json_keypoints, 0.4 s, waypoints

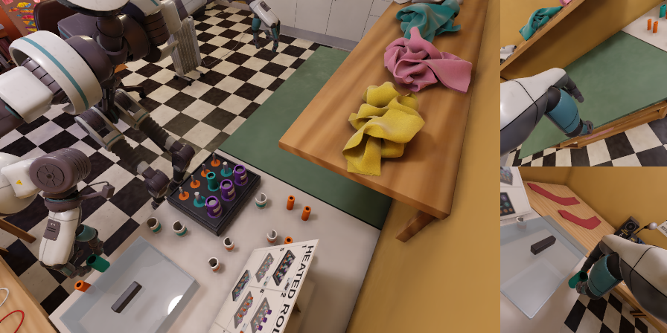R 493 -523 114, 1 0 -100, 19 -98 0, 11, tips 21 35 153, 24 79 155, 9 54 85. L 490 446 240, 0 0 -100, -100 0 0, 34, tips 21 -21 153, 21 -95 155, 9 -54 93. Base. Camera 960 -480 722, -33 53 -78, 87 50 -3
{"right": {"points": [491.6, -523.2, 233.6, 490.2, -507.9, 113.5, 496.1, -538.9, 113.6], "thumb": [21.3, 34.6, 152.9], "index": [23.9, 78.7, 154.6], "middle": [8.7, 54.2, 84.6]}, "left": {"points": [490.0, 445.6, 360.2, 462.7, 446.2, 240.3, 516.4, 446.1, 240.1], "thumb": [21.3, -20.5, 152.9], "index": [21.3, -94.9, 154.8], "middle": [8.6, -54.2, 92.5]}, "base": [0.0, 0.0, 0.000]}

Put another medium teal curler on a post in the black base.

{"right": {"points": [527.4, -429.1, 282.2, 524.8, -419.7, 162.2, 530.7, -438.8, 162.3], "thumb": [22.3, 45.7, 150.5], "index": [25.3, 68.3, 151.6], "middle": [8.7, 54.2, 80.6]}, "left": {"points": [490.3, 446.2, 359.8, 463.0, 446.7, 239.9, 516.5, 446.6, 239.7], "thumb": [21.4, -20.1, 152.9], "index": [21.4, -95.7, 154.8], "middle": [8.6, -54.5, 92.3]}, "base": [0.0, -0.1, 0.000]}
